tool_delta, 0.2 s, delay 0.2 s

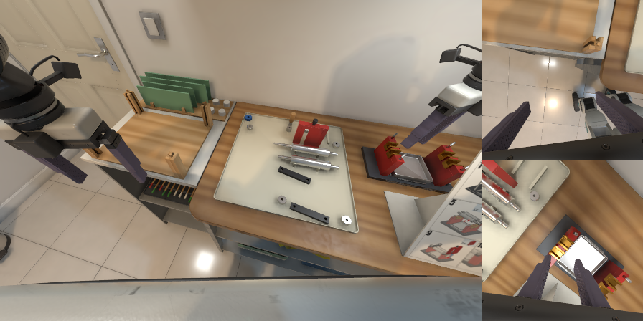R 499 348 336, 1 100 1, 95 -1 30, 46. L -295 322 201, 0 100 0, 100 0 2, 128. Base. Camera 492, 0 80 61, 100 0 0

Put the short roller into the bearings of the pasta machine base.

R527427519501500466500 L500500500
